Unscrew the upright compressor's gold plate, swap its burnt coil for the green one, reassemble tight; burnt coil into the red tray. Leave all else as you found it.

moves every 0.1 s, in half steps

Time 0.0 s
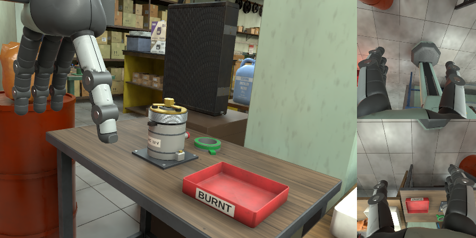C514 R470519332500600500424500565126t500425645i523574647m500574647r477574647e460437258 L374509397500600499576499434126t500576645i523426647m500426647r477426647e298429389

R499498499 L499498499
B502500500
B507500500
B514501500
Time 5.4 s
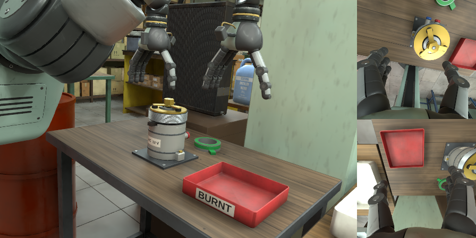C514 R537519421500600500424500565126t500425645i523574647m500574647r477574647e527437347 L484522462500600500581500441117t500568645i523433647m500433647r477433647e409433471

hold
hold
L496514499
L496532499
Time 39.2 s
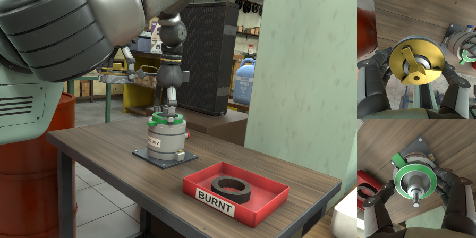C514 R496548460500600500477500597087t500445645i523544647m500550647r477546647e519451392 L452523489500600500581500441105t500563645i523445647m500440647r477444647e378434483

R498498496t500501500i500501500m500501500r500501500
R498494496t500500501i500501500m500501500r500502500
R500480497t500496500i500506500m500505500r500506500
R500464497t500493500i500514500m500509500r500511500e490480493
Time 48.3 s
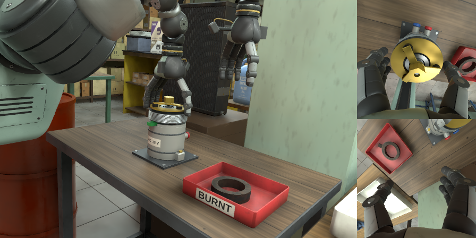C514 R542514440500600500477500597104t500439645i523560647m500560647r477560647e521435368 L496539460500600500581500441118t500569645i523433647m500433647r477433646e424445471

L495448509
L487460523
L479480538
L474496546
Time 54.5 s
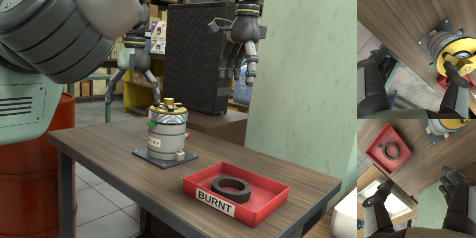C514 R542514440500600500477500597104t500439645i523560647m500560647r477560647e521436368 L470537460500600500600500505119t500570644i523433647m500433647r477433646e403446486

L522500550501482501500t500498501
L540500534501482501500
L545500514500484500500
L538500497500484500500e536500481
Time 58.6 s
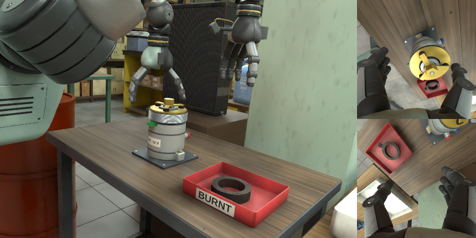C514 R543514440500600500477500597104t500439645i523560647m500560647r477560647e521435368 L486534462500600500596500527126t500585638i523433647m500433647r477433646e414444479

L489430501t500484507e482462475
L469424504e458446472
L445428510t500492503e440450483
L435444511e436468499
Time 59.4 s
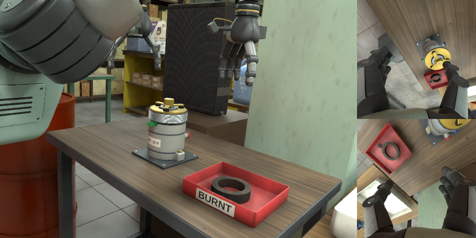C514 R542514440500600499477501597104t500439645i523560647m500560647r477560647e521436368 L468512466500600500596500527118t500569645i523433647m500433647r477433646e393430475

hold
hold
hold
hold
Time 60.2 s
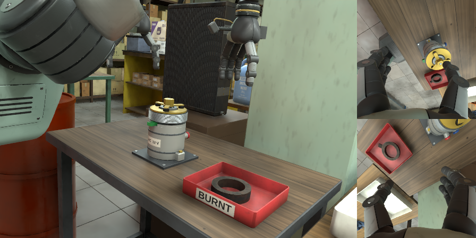C514 R542514440500600500477500597104t500439645i523560647m500560647r477560647e521436368 L468511466500600500596500527118t500569645i523433647m500433647r477433646e392429474

hold
hold
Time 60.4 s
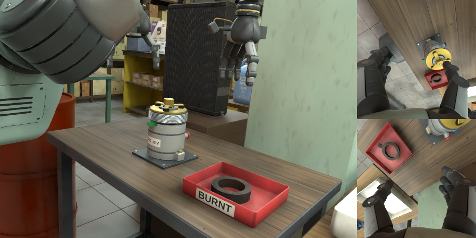C514 R542514440500600500477500597104t500439645i523560647m500560647r477560647e521436368 L468511466500600500596500527118t500569645i523433647m500433647r477433646e393429474

L499498499
hold
hold
hold
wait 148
done
